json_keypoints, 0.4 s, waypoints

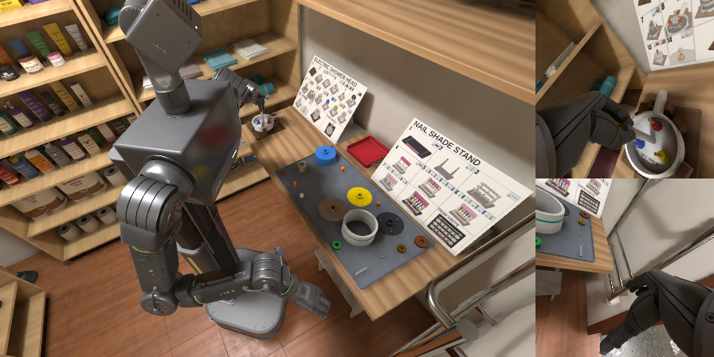R 380 -199 138, 0 0 -100, 100 0 0, 81, tips 13 -10 103, 18 89 104, 3 90 105, -11 90 102, -24 88 86. L -23 682 126, 0 -1 -100, 9 -100 1, 5, tips 13 -30 104, 19 -47 105, 4 -49 105, -8 -34 52, -18 -34 47. Base. Camera 415 -419 925, -26 60 -75, 96 27 -11
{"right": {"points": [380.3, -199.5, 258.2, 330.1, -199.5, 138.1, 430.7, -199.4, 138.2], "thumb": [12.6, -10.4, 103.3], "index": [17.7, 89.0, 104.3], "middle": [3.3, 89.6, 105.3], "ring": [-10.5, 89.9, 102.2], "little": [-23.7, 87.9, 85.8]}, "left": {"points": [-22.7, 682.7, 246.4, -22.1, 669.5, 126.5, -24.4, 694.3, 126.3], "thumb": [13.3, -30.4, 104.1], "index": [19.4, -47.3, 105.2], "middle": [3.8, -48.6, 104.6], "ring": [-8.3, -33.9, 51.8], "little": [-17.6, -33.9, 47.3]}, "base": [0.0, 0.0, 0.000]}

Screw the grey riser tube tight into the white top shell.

{"right": {"points": [379.5, -198.9, 258.7, 329.4, -198.9, 138.6, 430.0, -198.9, 138.7], "thumb": [12.5, -10.3, 103.3]}, "left": {"points": [-25.9, 681.6, 246.6, -33.4, 674.9, 126.6, -17.9, 687.6, 126.6], "thumb": [15.9, -52.1, 94.7], "index": [17.5, -34.6, 100.2], "middle": [4.2, -38.6, 99.5], "ring": [-8.2, -33.8, 48.5], "little": [-17.9, -33.7, 44.1]}, "base": [0.0, 0.2, 0.000]}
